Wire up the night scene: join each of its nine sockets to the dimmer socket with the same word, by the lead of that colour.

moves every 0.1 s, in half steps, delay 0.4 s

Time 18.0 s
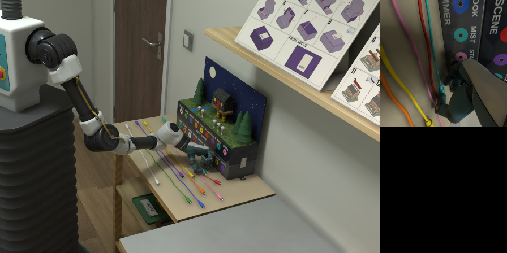C528 R537765650541572443581500558008t517530606i518564608m506544574r490541566l479539560e439711613

Rt501501498i500497498m500500499l500500499
Rt501504497i501494497m500500497r500500497l500500498
R498498501t501506497i501493497l501500497
Rm500500497r500500497
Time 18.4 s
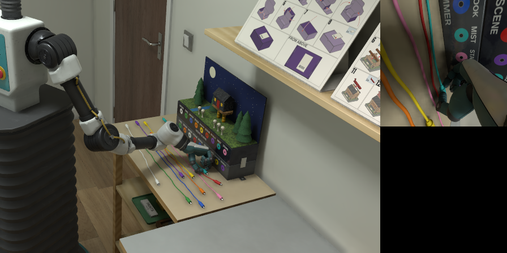C528 R537765650541572443581500558002t517534607i519557609m506544574r490541566l479539560e439711614

Rt501506497i501493497m500500497r500500497l501501497
Rm500500497
Rm500500497r500500497l500500498
Rt501507497m500500497r500501497l500500498
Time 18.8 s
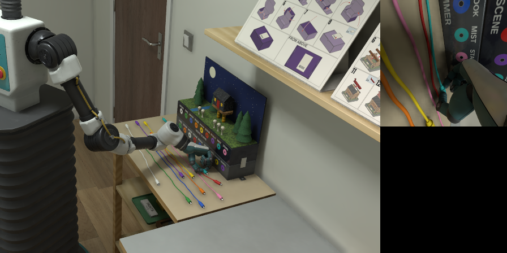C528 R537765650541572443581500558001t517534606i519556608m506544572r490541563l479539557e439711614

hold
R496490501500496500500m500500497r500501497l500501498
R493474505500492500500
R493456509500480500500
R491446514500460500500i501494497m500501498r500501499l500501499
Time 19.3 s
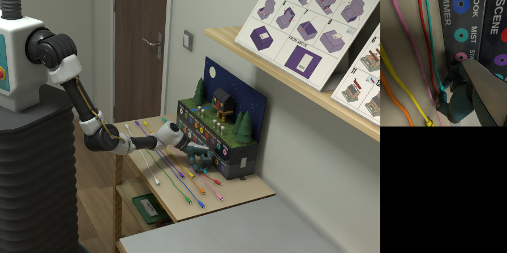C528 R537765650541572443581500558001t517534607i519556608m506544567r490541559l479540554e439711614

R488446518500446500500
R484452519500438500500t501505498r499501499l500501499
R483458522500436500500t501505497
R480466525500436500500t501506497
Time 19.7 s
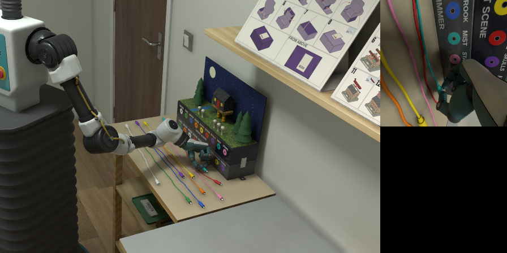C528 R537760652545572448576500565000t517535606i519555608m506544564r490542557l478540552e438711610

R479472528500438500500i501493496
R477480530501438502500
R475486531501440502500
R477492530500444500500
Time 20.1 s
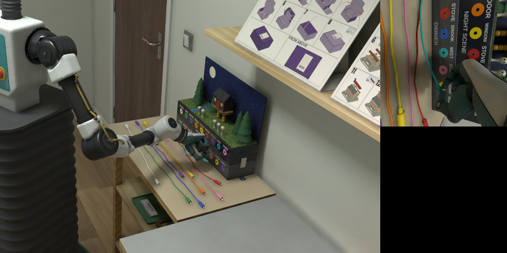C528 R535752656563572470543500590000t517535607i519555608m506545563r490543556l478542551e440705594

R479496529500448500500
R484504530501452502500
R487510528501456502500
R491516527500458500500
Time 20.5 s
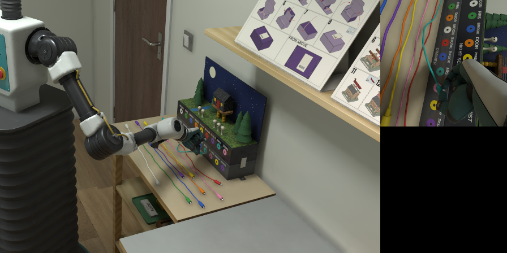C528 R530749663569572498502500600000t517535607i519555608m506545563r489543556l478542551e445697583

R498524529500462500500
R506530528501468502500
R509530522501482502500
R508522516
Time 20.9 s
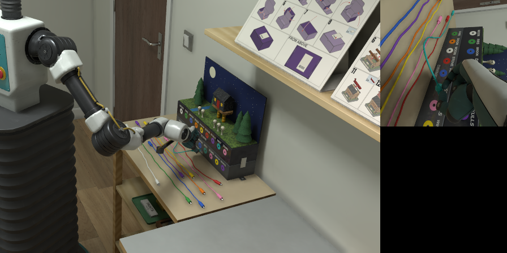C528 R528750669566572520471500596000t517535607i519555608m506545563r489543556l478542551e451691582

R503512507i501494497
R500502504t500503498i501496498
R496498501500498500500i501497498m500500502r500500501l501500501
Rr500500502l501499502
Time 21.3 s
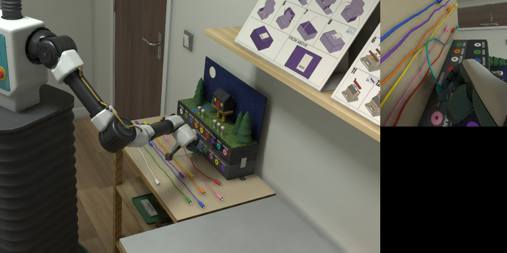C528 R529756674562572532455500589000t517535607i519555608m506545563r489543556l478542551e455692589

Rt500503499m500499503r500499503
Rl500499502
hold
hold
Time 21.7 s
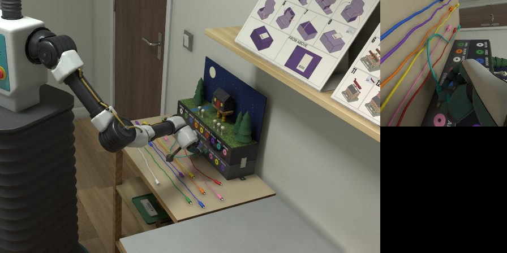C528 R530758675561572532454500589000t517535606i519555608m506545564r490542557l478542551e455694592

R497494499
R494486496
R488476492500502500500
R486466486500512500500
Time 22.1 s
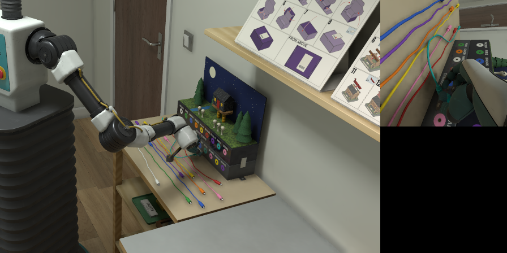C528 R530758675561572532454500589000t517534607i519555608m506544566r490542559l478540554e455694592

R485462478498524501500
R491466476500534500500
R497472475499538498500l501500500
R504480477502542499500t501504498i501496498
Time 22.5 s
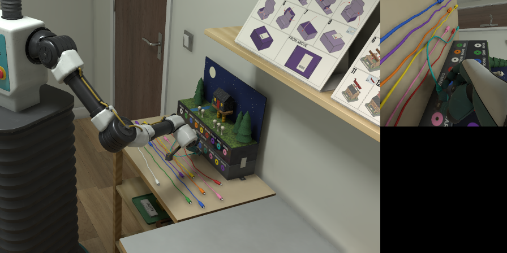C528 R529755674562572531455500589000t517534607i519555608m506544566r490542559l478540554e455692589

R512486476502546499500i501495497m500501499r500501499l501501499
R518492474501550497500t501505497m500501498r500501498l500501498
R521498471499556498500t501506497i501494496m500501498
R521504472499560498500t501507497m500500498r500501498
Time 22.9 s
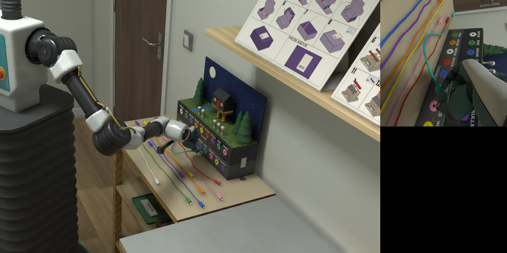C528 R528750668567573516476500597000t517534607i519555608m506544566r490542559l478540554e452691581

R521510472499562498500
R520516475499562498500i500493496l500500499
R519524478499562498500r500500499
R516530481499564498500
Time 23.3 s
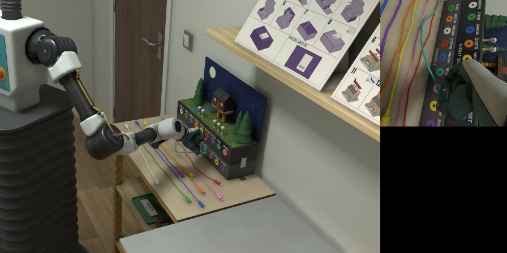C528 R532749661569572493511500599000t517534607i520555608m506545564r490542557l478541552e446696582

R514538482499564498500
R512544482499562498500
R508544486500550500500
R505538490500532500500
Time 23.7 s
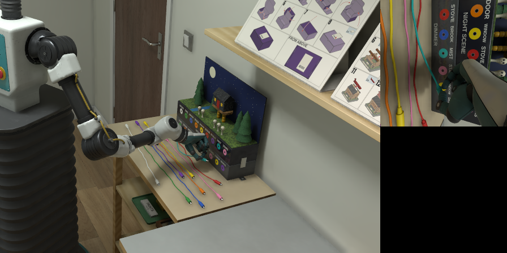C528 R535753655560572465551500586000t518535607i519554608m506545563r490543556l478541551e441705593

R502524493t500506497i501494497
Rt500503498i501496498
Rm500500501r500500501l501500501
R499502496498500501500t501504498
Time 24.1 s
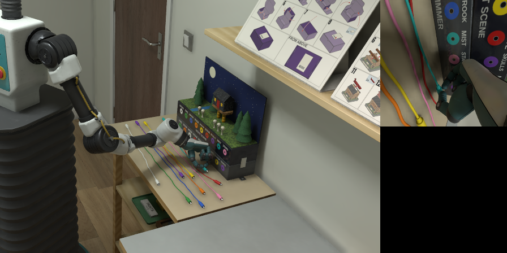C528 R537762651543572445579500561000t518535607i519554608m506545563r490543556l478541551e439711610

Ri501495497
Rt501505498i501494496
Rt501504498i501496497
Rt500501500i500499500
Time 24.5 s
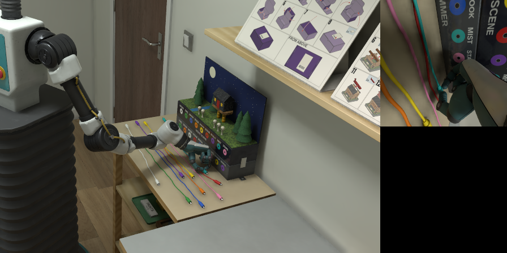C528 R537764650541572444581499559000t517534606i519555608m506545564r490543556l478541551e439711613

Rt500499500i500501500
Rt500496500i500503500
Rt500494500i499507500
Rt500493500i499511500m500499505r500498504l501498502
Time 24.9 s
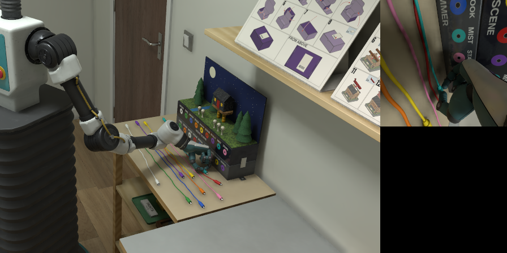C528 R537764650541572443581500558000t517535606i519555608m506545564r490543557l478541552e439711613

Rt501497500i499507499m500499507r500499504l501497503
Rt501500500m500499507r500500504l500499505
R496492501m500500505r500500504l500500504
R493470498r500500502
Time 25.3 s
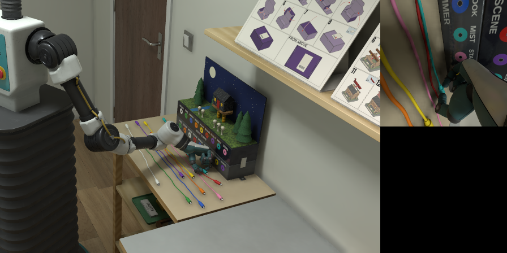C528 R537765650541572443581500559008t517530606i518560608m506545564r490543557l478541552e439711613

R487450494r500500502l500500502
R487444494m500500501r500500502
R489456494l500500502
R493474498r500499501l501500501
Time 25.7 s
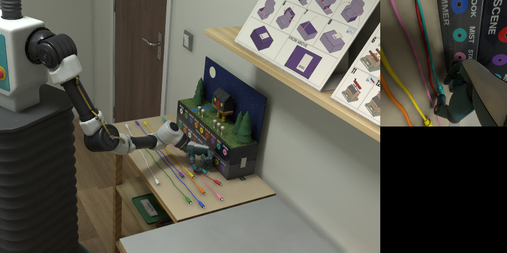C528 R537764650541572443581500559011t518528606i518566607m506543573r490542563l478539557e439711613

Rr500499501
R498496501
hold
Rt500501500
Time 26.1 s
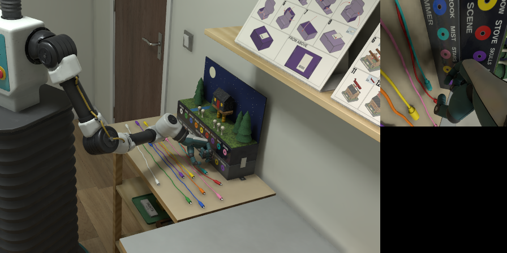C528 R535755649541572444581500559011t518528606i518566607m506543574r490542565l478539559e439710607

R500484500500504500500i500499500
R501464502500510500500t500504499i500497499m500500498r500500498l500500499
R503470507500520500500t500501500i500499500m499500500r500499500l500499500
R503502514500530500500t500503499i500497499m500500499r500500499l500500499
R498528516500530500500t500499500i500499500m500500501r500500501l500500501
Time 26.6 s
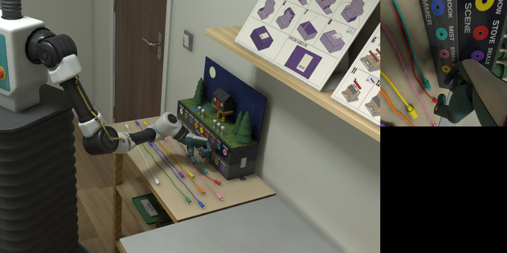C528 R535755649541572443581500559011t518529606i518566607m506543574r490541566l479539559e439710607

R496532517500518500500t500502499i500497499m500500499r500500499l500501499
R495520510499508498500t500499501i500501501m500500501r500500501l500500501
R497508503
hold
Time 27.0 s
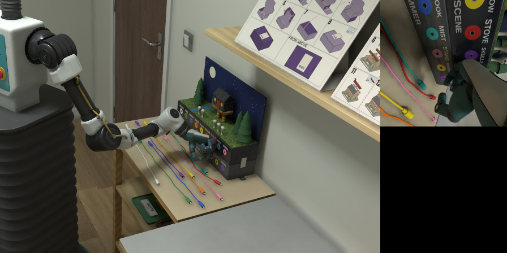C528 R535753650532572438589500546007t518532606i518563607m506543573r490540565l479539559e440710613

hold
R503506497500478500500
R509518495500458500500
R512526491500446500500
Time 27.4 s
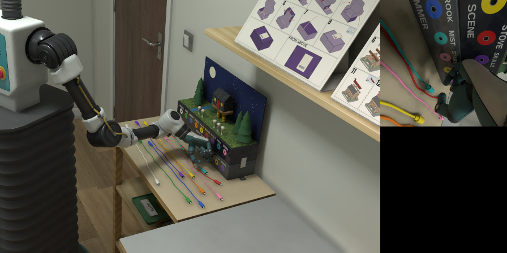C528 R535757652528571436592500540007t518531606i518564608m506543574r490540566l478539560e440711620

R508526493500450500500
R503526497500466500500
R500524500
R501518502
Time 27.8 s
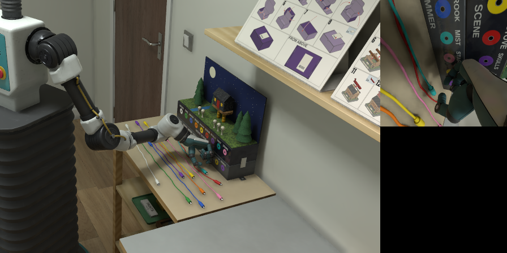C528 R537759651539571442583500556008t518531606i518564608m506543574r490540566l478539560e439711615

R499512503
hold
hold
R500502500
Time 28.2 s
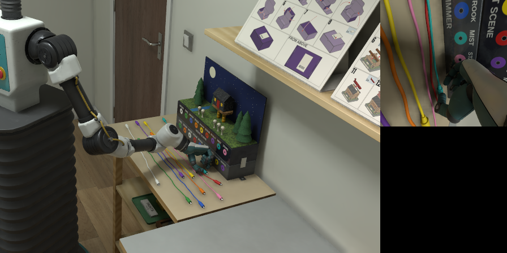C528 R538765651550571450571500571008t518531606i518564608m506543574r490540566l478539560e438710607

Rt502499501
hold
hold
R499496498t503499501
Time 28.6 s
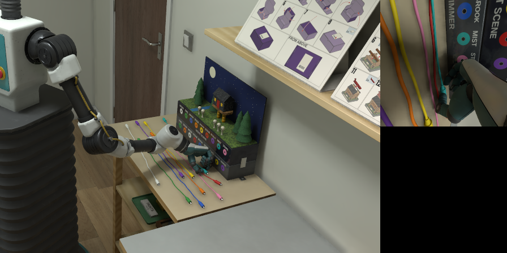C528 R538766651550571450571500571007t516531606i518564608m506543574r490540566l478539560e438710608

R499492498
R496492495
R491492493
R491492493
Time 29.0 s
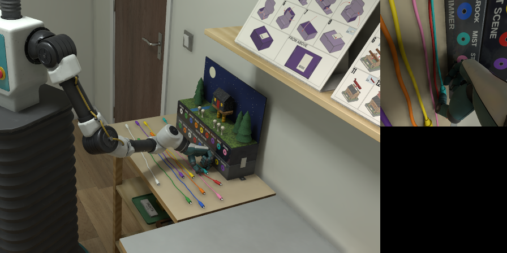C528 R538766651550571451571500571008t516530606i518564608m506543574r490540566l478539560e438710608

hold
R501496504t499500500
R505496509
R505498509
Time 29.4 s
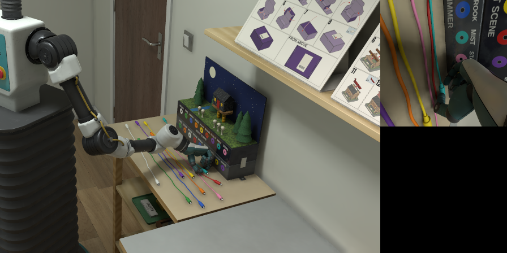C528 R538765650549572450571500571008t519530607i518564608m506543574r490540566l478539560e438710607

R502500506
R499502503
R498502501
hold
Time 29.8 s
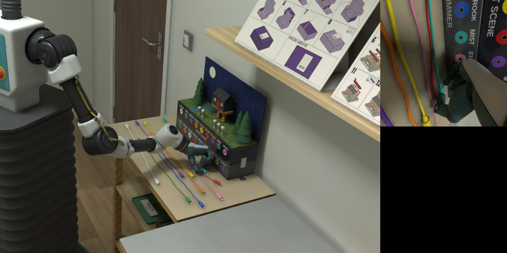C528 R538764650549571450571500571009t518530607i518564608m506543574r490540566l478539560e438710607

hold
Rt499505499i500495500
hold
Rt500504500i501495500
